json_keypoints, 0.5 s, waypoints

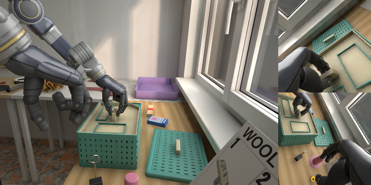R 402 -220 253, 0 0 -100, 71 71 0, 38, tips 15 20 124, 24 73 126, 7 73 125, -10 40 66, -22 39 60. L 446 82 136, 3 -1 -100, -100 0 -3, 10, tips 15 -31 124, 23 -55 126, 7 -55 125, -10 -42 57, -20 -38 54. Base. Camera 560 -504 403, -5 95 -30, 100 6 2
{"right": {"points": [402.4, -219.9, 372.6, 381.5, -240.2, 252.7, 422.4, -199.5, 252.5], "thumb": [15.1, 20.3, 124.5], "index": [24.0, 73.2, 125.7], "middle": [6.5, 72.9, 125.3], "ring": [-10.2, 40.1, 65.7], "little": [-21.6, 38.8, 59.7]}, "left": {"points": [442.9, 83.2, 256.1, 431.5, 81.8, 135.8, 461.0, 81.8, 136.6], "thumb": [15.2, -30.9, 124.1], "index": [23.3, -55.4, 125.8], "middle": [6.7, -55.5, 125.3], "ring": [-9.6, -41.6, 57.2], "little": [-20.5, -38.2, 53.6]}, "base": [0.0, 0.0, 0.000]}

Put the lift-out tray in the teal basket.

{"right": {"points": [401.6, -219.9, 373.0, 381.4, -240.2, 252.9, 421.9, -198.9, 253.1], "thumb": [15.3, 20.4, 124.5], "middle": [6.5, 72.8, 125.2], "ring": [-10.3, 39.8, 65.8], "little": [-21.2, 38.9, 59.5]}, "left": {"points": [442.8, 83.1, 244.7, 436.1, 81.7, 124.5, 456.1, 81.7, 125.0], "thumb": [16.1, -41.7, 121.5], "index": [22.0, -48.8, 123.5], "middle": [6.2, -50.2, 122.9], "ring": [-9.8, -41.8, 56.6], "little": [-20.1, -38.7, 53.9]}, "base": [0.3, 0.8, 0.000]}
